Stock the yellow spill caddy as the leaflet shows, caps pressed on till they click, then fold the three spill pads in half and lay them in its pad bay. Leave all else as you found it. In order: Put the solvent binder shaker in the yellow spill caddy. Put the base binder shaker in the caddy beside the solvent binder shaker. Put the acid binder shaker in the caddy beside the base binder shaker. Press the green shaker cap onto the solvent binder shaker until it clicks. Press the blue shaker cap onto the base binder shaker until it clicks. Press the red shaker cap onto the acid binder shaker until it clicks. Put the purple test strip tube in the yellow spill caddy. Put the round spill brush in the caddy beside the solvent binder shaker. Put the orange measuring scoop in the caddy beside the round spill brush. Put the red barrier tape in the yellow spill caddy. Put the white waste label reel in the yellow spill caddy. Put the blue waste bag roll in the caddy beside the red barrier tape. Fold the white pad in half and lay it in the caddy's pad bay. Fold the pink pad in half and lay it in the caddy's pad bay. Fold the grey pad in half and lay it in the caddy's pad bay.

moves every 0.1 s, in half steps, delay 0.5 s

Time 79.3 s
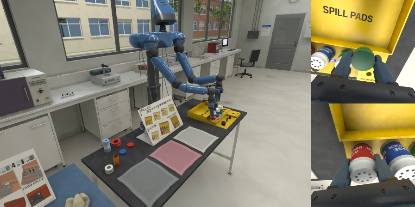C523 R631685617517598488556500583052e547615653 L653666665500600499568500574050e597624721

hold
hold
hold
hold
hold
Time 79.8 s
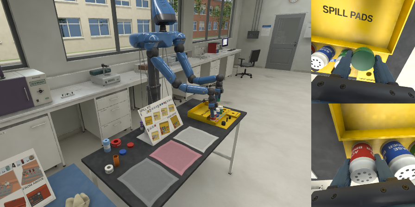C523 R631685617517598488556500583052e547615653 L653667665500600500568500574050e597624721

hold
hold
R498498499
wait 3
R500480500
R500456500
R497434501
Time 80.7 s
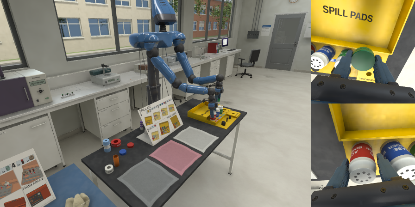C523 R631685617517598488556500583062e547615653 L653667665500600500568500574050e597624721

R494420503
R480428511
R463450525
R441474538 L500500491
R428488546 L501500482
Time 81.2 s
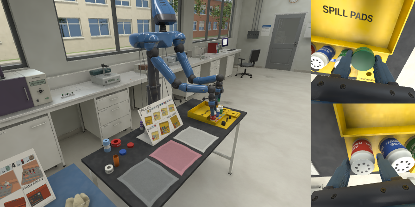C523 R631678617517598488556500583062e547615653 L653667665500600500568500574050e597624721

R419496548 L501502470
R419500546 L502504464
R417502545502500501500 L504502461
R416504542503500502500 L502504460
R414506541502498504500 L503504458500500500500
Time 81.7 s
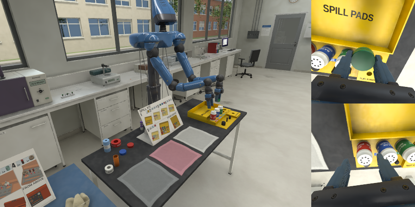C523 R621664623517598488556500583062e539621657 L653667664500600499568500574050e598623721

R414506541502498504500 L504504461
R414504541502498504500 L503504463
R413504540502498504500 L503508467
R414504538502498504500 L502512480
R415504539502498504500 L501514494
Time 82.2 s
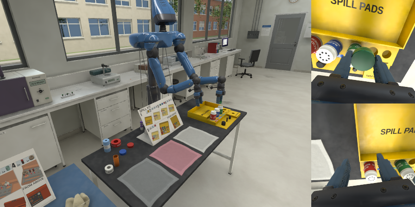C523 R598664635517598489556500583062e519632665 L654668654500600500568500574050e601619714

R417504540502500504500 L500510500
R418504538502500504500
R432502530502498504500 L499500502
R453502522
R478502510
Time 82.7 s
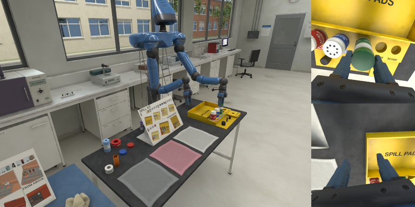C523 R574665646515599491554500584062e497636673 L655671645500600500568500574050e604613707

R494502503
R500500500
hold
hold
L500502500
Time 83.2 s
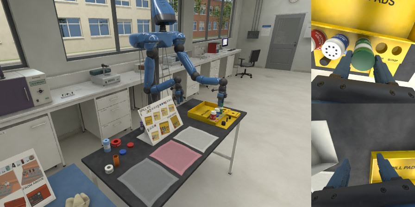C523 R557665655512599493554499584062e478635678 L654671646500600500568500574050e603613707

L501504498
L501506498
L500508500
L500508500
L500506500
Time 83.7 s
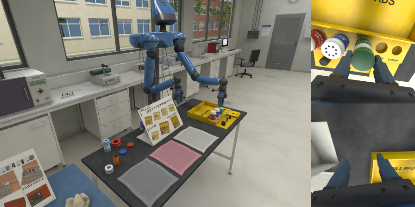C523 R557666655512599493554499584062e477635678 L655672646500600500568500574050e603613707

L500504500
L499504502
L500504500
L500504500
L500504500
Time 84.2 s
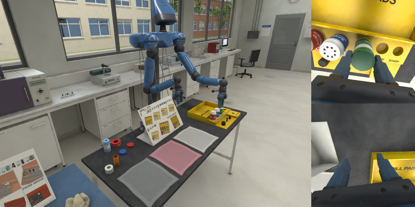C523 R557666655512599493554499584062e477635678 L655674645500600500568500574050e604613707

L500504500
L500506500
L500508500
L500510500
L500512500
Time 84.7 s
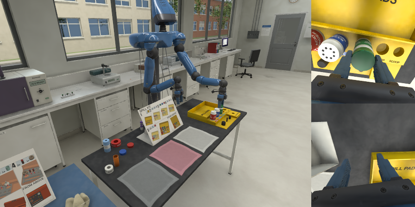C523 R557666655512599493554499584062e477635678 L655675645500600500568500574050e604613707

L500514500
L500516500
L500518500
L500520500
L500522500
L500524500
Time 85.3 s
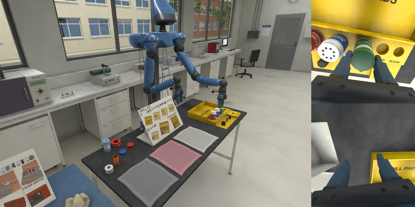C523 R556665655512599493554499584062e477635678 L655675645500600500568500574050e604613707

L499526502
L499528502
L500528500
L500530500
L500532500
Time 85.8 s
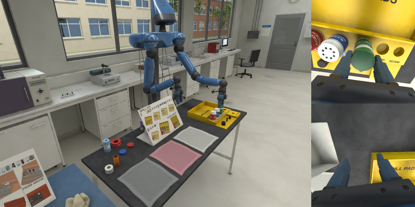C523 R556665655512599493554499584062e477635678 L655675645501600499568500574050e604612707

hold
L505504496
hold
hold
hold
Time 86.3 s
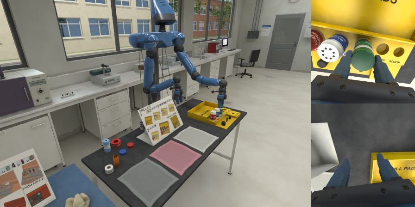C523 R556665655513599493554499584062e477635678 L655675645501600499568500574050e604612706

hold
hold
hold
L503504499
hold
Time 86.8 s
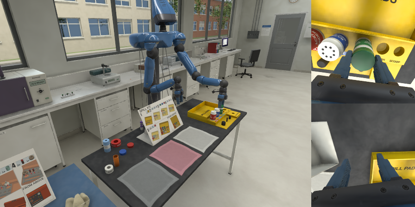C523 R557666655512599493554499584062e477635678 L655675645500600501568500574050e605612706

L500500500
L499498502
L499496502
L499494502
hold
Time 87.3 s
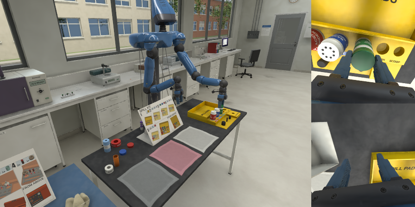C523 R556665655512599493554499584062e477635678 L655675645500600500568500574050e604612706

hold
hold
hold
L500500500
hold
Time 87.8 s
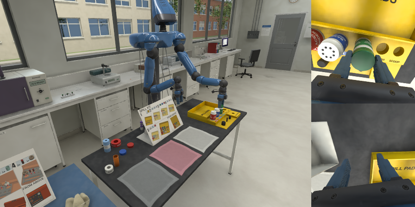C523 R557666655512599493554499584062e477635678 L655675645500600500568500574050e604613707

L499500502
hold
hold
hold
L500498500500500500514
hold
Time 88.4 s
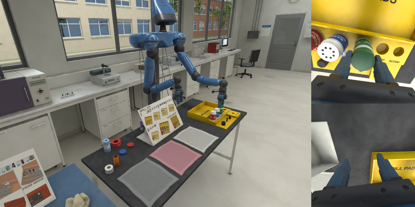C523 R557666655512599493554499584062e477635678 L655675645500600500568500574050e604613707

hold
hold
hold
hold
hold
hold
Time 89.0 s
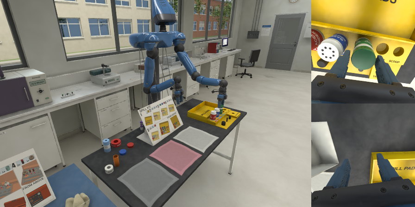C523 R557666655512599493554499584062e477635678 L655675645500600500568500574064e604613707

L500490500
L498472499
L491462511
L479466532498500499500
L467478550498500496500
L457490563498500496500
L453498570498500496500
L452500572498500496500
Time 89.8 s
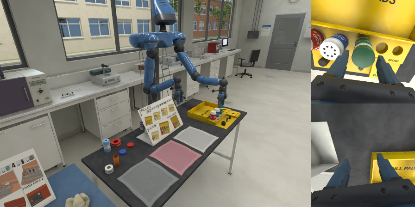C523 R557666655512599493554499584062e477635678 L655672645500600500568500574064e604613707

L447500569497500498500
L443500564497500498500
L440500560499500497500
L438498559499500497500
L438498559
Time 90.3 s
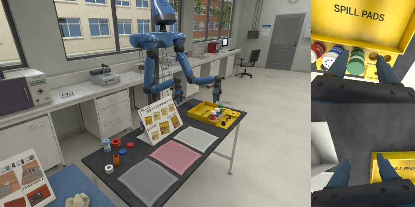C523 R557666655512599493554499584062e477635678 L646667659503600497568500574064e593625720

L438498559498500499500
L438498559498500496500
L438498559498500496500
L439498558
L441498559498498499500
